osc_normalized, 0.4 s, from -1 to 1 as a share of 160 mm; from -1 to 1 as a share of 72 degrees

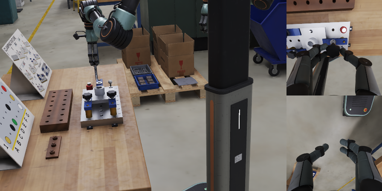R 370 -370 163, 0 0 -100, -8 100 0, 28, tips 0 -23 145, 12 22 146, -12 22 146. L 367 359 161, -1 2 -100, 81 -59 -2, 30, tips 0 23 145, 12 -24 147, -12 -24 146. Base. Camera -1220 1243 692, 75 -54 -37, -60 -80 -6

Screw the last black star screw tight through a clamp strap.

[0.001, -0.003, -0.001, 0.000, 0.000, 0.000, 0.55, 0.000, 0.000, 0.000, 0.000, 0.000, 0.000, 0.000, 0.000, 0.000, -0.038, -0.041, -0.038, 0.002, 0.004, 0.032, 0.77, 0.000, 0.000, 0.000, 0.000, 0.000, 0.000, 0.000, 0.000, 0.000, 0.000, 0.000, 0.000]
